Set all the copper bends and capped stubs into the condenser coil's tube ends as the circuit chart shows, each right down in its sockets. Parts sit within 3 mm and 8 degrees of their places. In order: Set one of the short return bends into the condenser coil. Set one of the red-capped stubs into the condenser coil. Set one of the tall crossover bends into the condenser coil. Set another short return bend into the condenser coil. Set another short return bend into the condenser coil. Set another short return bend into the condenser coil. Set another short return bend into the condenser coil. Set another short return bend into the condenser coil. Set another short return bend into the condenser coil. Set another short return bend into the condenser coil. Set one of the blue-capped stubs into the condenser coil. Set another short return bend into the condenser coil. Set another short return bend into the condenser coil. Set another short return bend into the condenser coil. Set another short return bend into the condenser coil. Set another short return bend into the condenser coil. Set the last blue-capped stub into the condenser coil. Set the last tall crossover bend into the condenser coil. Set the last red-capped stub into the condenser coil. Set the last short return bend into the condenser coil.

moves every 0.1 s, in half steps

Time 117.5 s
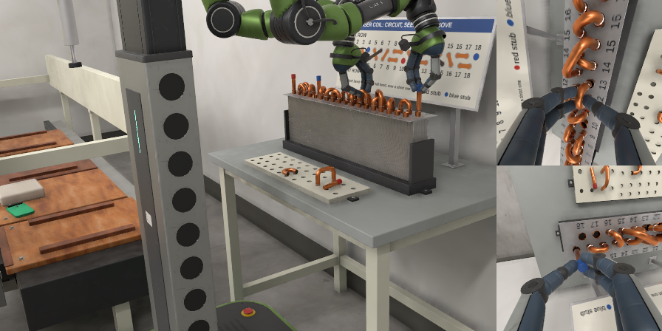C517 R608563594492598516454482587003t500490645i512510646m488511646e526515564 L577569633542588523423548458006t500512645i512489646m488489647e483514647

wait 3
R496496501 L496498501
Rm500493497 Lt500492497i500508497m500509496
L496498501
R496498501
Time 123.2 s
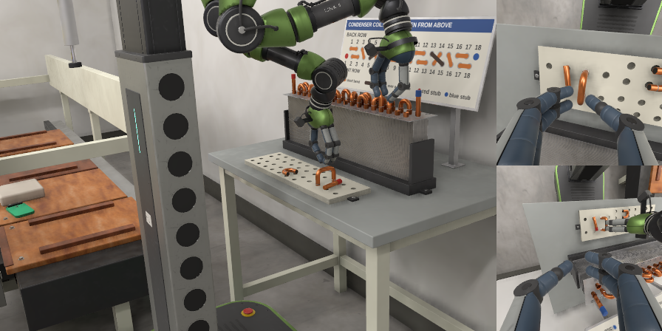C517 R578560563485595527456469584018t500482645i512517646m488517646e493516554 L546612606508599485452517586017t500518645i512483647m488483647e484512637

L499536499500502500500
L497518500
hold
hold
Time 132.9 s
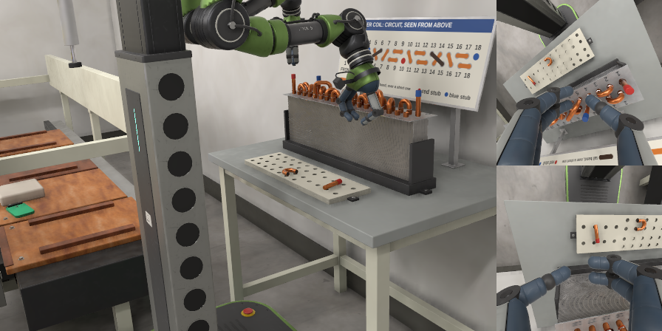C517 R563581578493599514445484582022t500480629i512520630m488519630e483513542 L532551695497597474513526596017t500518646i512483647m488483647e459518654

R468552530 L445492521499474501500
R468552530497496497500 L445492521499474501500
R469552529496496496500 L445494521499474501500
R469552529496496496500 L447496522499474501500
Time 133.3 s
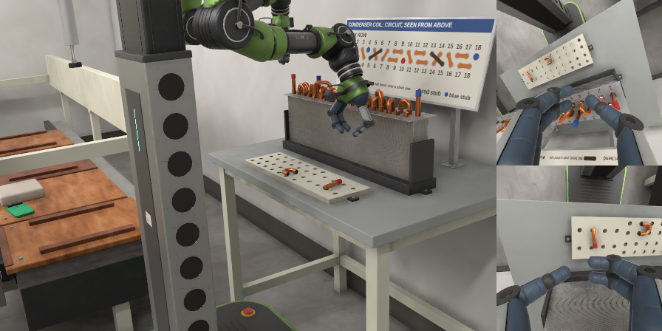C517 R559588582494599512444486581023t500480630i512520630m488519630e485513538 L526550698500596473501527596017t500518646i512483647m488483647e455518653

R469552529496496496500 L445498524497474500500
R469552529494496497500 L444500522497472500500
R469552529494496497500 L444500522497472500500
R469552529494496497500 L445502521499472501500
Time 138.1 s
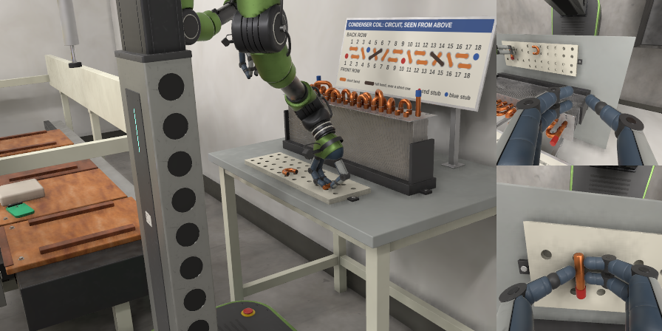C517 R547628595501600501437500578010t500487629i512514630m488513631e505517550 L498561711514595473456531584017t500518646i512483647m488483647e448516642

Rt500501500i500500501m500499500
Rt500502498i500499499m500499499
Rt500503497i500498498m500498498
Ri500497498m500496498
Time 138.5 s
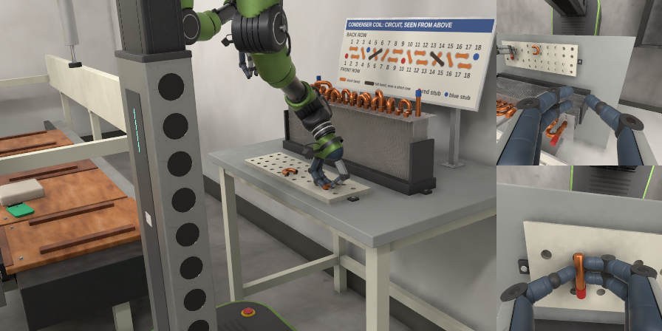C517 R547629595501600501437500578009t500488629i512514630m488513631e505517550 L498561711514595473456531584017t500518646i512483647m488483647e448516642

Rt500503499i500497499
Rm500497499
hold
hold
hold
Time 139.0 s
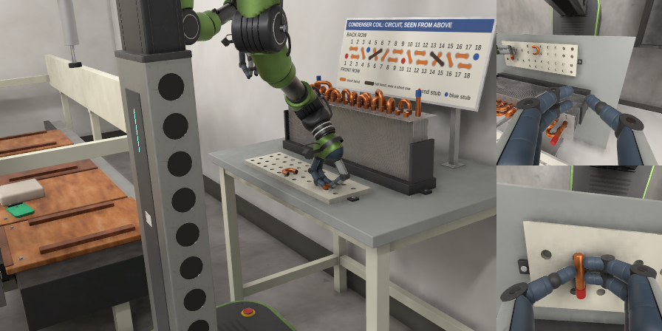C517 R547628595501600501437500578008t500488629i512513630m488512630e505517550 L498561711514595473456531584017t500518646i512483647m488483647e448516642

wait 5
R499496499
R499492499
R499486499
R500480500
R500476500t500503499m500497499
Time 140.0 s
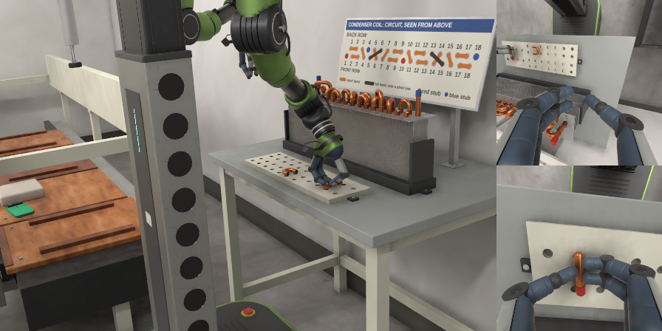C517 R547627595501600501437500578005t500490628i512512630m488511630e504517549 L498561711514595473456531584017t500518646i512483647m488483647e448516642

R499474499 L500498497
R499472499503498500500t500502499i500499500 L509488492496504498500
R497470500507496502500t500501501i500498501m500498501 L520480487492512497500
R496466507517490503500t500503501i500496501m500496501 L538478476485522495500
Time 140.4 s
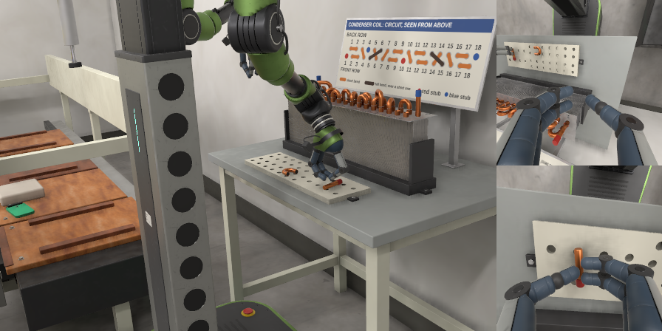C517 R547623595501600502436499577000t500492628i512510630m488509630e503517546 L499560710514595471457532585017t500518646i512483647m488483647e448517642

R491460517524484505500t500503502i500496501 L555484468479534495500
R485448533530480505500t500502501i500495500m500496500 L565490458475542493500
R480440543530480505500t500501500i500499500m500499500 L565496458475542493500
R485452536523486504500t500503498i500498499m500497499 L545496469483530494500
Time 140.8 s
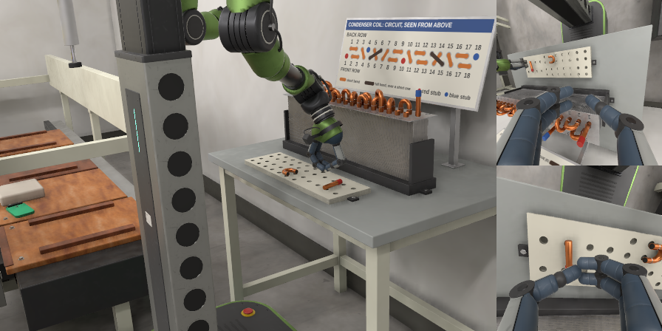C517 R545616600498599515430488570000t500494630i512506631m488505631e498515538 L508558704510590458475543587017t500518646i512483647m488483647e452517648

Rt500504498i500498499
L507498493
Rt500501499i500499499m500499499
Ri500499500 L499500499499500499500
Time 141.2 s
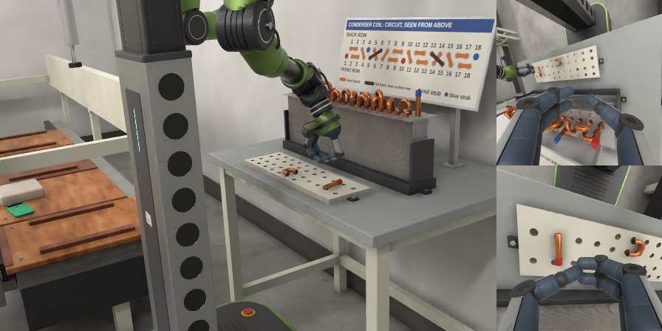C517 R544612603496598521428483567000t500496629i512505630m488505630e497515536 L511558702508588454482547586017t500518646i512483647m488483647e453517649

hold
Rm500498500
hold
hold
hold
Rm500499499
Rt500501500
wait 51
R499498499
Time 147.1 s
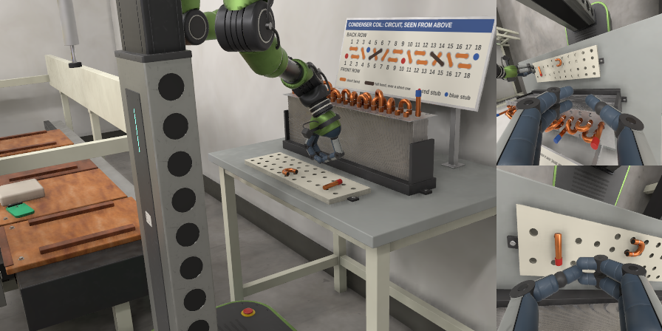C517 R544612603496598521428483567000t500495629i512505631m488504631e497515536 L511558702509588453482548586017t500518646i512483647m488483647e453517649

R499488499t500499500i500501500m500501500
R499478499t500493500i500507500m500507500
R502478493493506498500t500487500i500512500m500513500
R503488486486512497500t500487500i500512500m500513500
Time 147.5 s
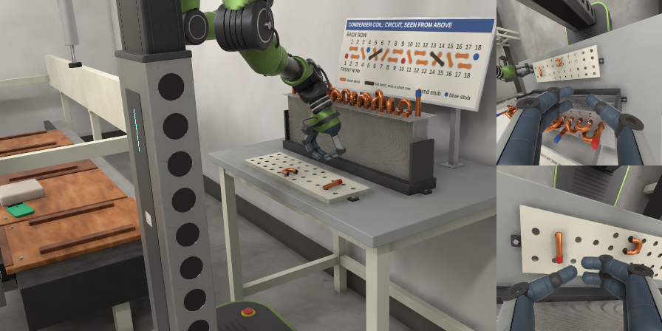C517 R545610602497598519429484568010t500486629i512513630m488513631e497515535 L511558702509588453482548586017t500518646i512483647m488483647e453517649

R508512473479518495500
R511538465476520495500
R513552464477518496500
R511554471479518498500
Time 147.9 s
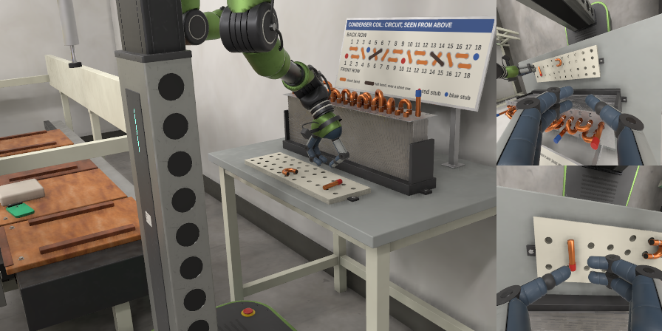C517 R546615597500600508436494576022t500480629i512519631m488519631e499516539 L511558702509588453482548586017t500518646i512483647m488483647e453517649

R506546480483514497500
R503536489487510498500
R500522494
hold
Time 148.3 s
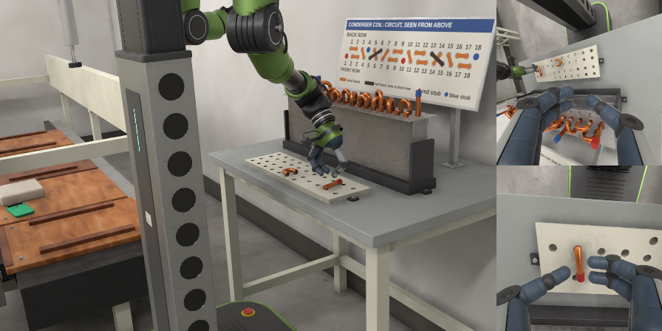C517 R547620595501600501440500580022t500480629i512519631m488519631e502517545 L511558702509588453482548586017t500518646i512483647m488483647e453517649

hold
hold
hold
R499512499
R499524499
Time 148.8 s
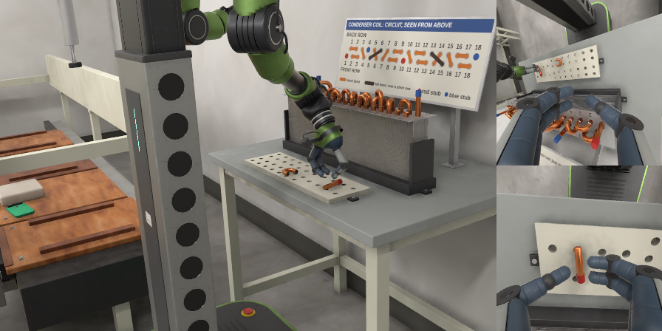C517 R547621595501600501440500580022t500480629i512519631m488519631e502517545 L511558702509588453482548586017t500518646i512483647m488483647e453517649

R499532499
R499532499
R499528499
R499522499
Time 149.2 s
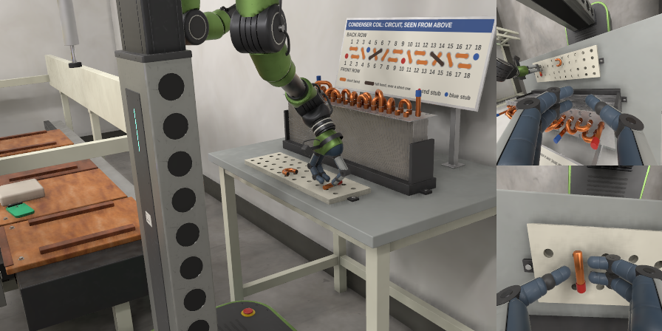C517 R547626595501600501440500580022t500480629i512519631m488519631e504517548 L511558702509588453482548586017t500518646i512483647m488483647e453517649

R499518499
R500514500
hold
hold
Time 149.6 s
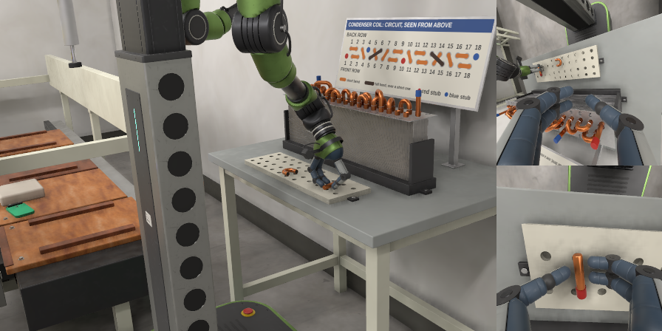C517 R547629595501600501440500580022t500480629i512519631m488519631e505517550 L511558702509588453482548586017t500518646i512483647m488483647e453517649

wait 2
Rt500504500i500495500m500495500
hold
Rt500504501i500495500m500495500
Rt500504501i500495500m500495500
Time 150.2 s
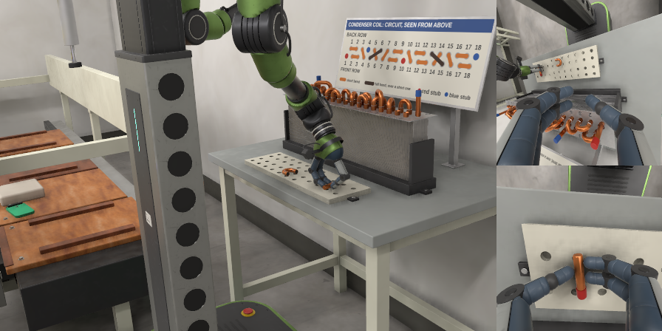C517 R547629595501600501440500580013t500484629i512515631m488515631e505517550 L511558702509588453482548586017t500518646i512483647m488483647e453517649

Rt500504501i500495500m500495500
Rt500505500i500495500m500495500
Rt500501499i500499499m500499499
Rt500503498i500498498m500498498
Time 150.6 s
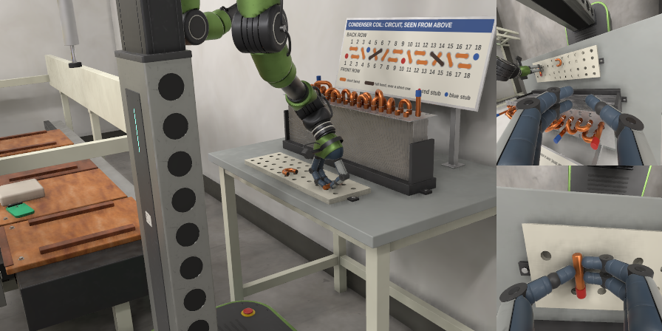C517 R547628595501600501440500580009t500486630i512512631m488512631e505517550 L511558702509588453482548586017t500518646i512483647m488483647e453517649

hold
Rt500504498i500497498m500497498
Ri500497499
hold
hold
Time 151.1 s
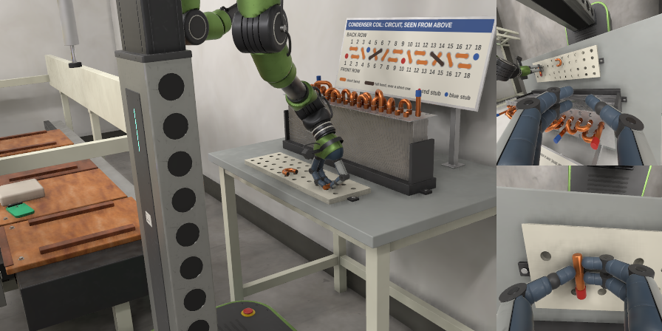C517 R547629595501600501440500580008t500487629i512512630m488512630e505517550 L511558702509588453482548586017t500518646i512483647m488483647e453517649

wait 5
R499496499
R499492499
R499484499
R499478499
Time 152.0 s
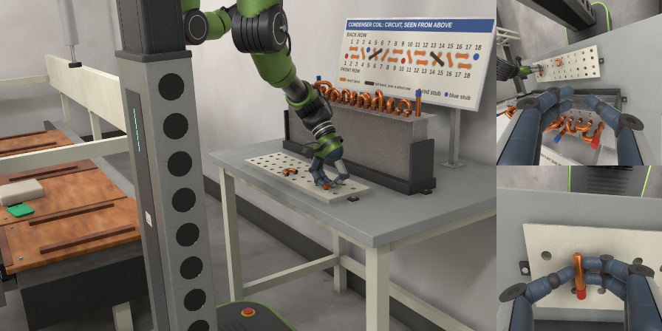C517 R547628595501600501440500580008t500487629i512512631m488512630e505517550 L511558702509588453482548586017t500518646i512483647m488483647e453517650

R499476499
R499474499 L499498499500502500500
R497472500504496502500 L500492497496508498500
R497466503510492502500 L503486494492516497500
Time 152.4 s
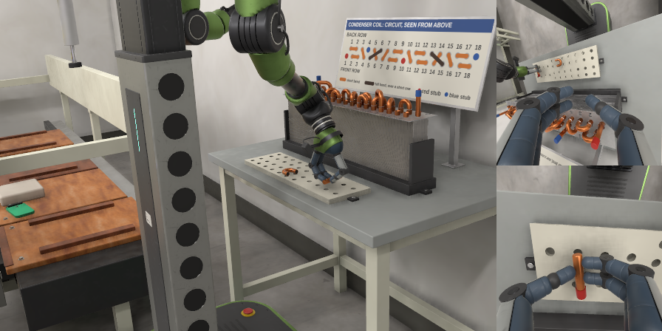C517 R547624595501600501440500580008t500487629i512512631m488512630e503517547 L511558702508588453482548586017t500518646i512483647m488483647e453517650

R492456515520486504500 L510482488486526494500
R485444531531480504500 L519482477482534492500
R477428552537476504500 L530484464479540492500
R469414567538474506500 L538486453476544492500
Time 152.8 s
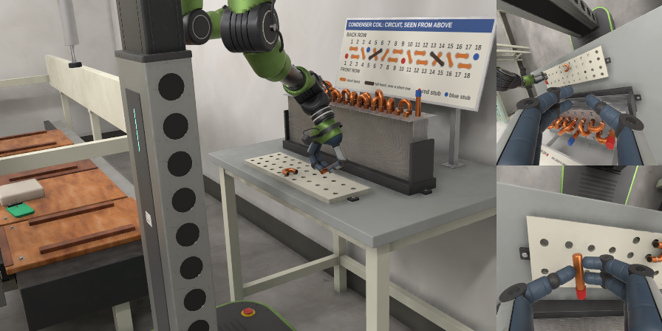C517 R545616599498599514433488573008t500487629i512512631m488512630e499516539 L513555699503583445498555583017t500518646i512483647m488483647e456518653

R465404579538474506500 L549486444475544491500
R463400586537476507500 L556486437475544491500
R461398591535478506500 L561486430475544491500
R461396593532478505500 L562488426476544489500
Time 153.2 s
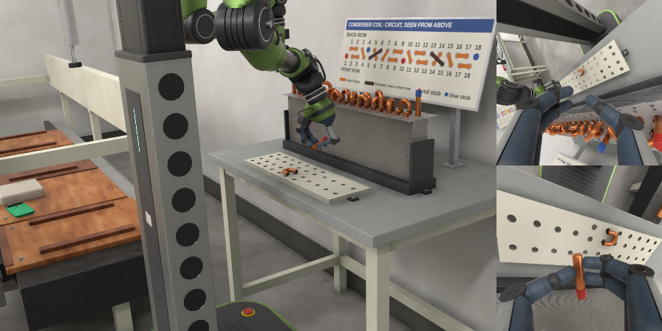C517 R540601613493594532425474560008t500487629i512512631m488512630e497514532 L521553690491575435519565573017t500518646i512483647m488483647e460517656

R460398592532478505500 L561488424475544491500
R460398592532478505500 L561490424475544491500
R458400593532478505500 L555492427475544491500
R460400595534478507500 L551494431476544489500
